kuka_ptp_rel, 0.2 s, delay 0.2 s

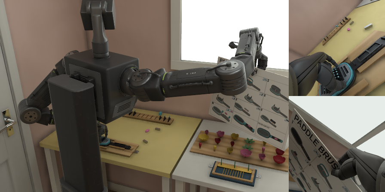R joints 120 70 -106 92 86 -68 23, 558 -402 1283, 0 0 -100, 100 0 0, 0, tips 12 30 105, 16 42 105, 4 41 103, -11 38 102, -23 41 92. L joints -50 25 -6 126 -20 -47 56, 229 273 842, 1 0 -100, -94 -34 -1, 30, tips 12 -11 104, 13 -70 105, 5 -37 56, -8 -35 49, -18 -34 45. Torso joints 871. Base. Camera -708 -958 1758, 66 64 -40, 68 -73 -4

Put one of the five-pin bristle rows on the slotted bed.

L: PTP_REL {A1 -0.48, A2 0.33, A3 0.34, A4 1.02, A5 0.42, A6 -0.54, A7 -0.16}
L: GRIP(31.4)
L: SET_little({little_x -0.1, little_y 0.5, little_z 1.2})
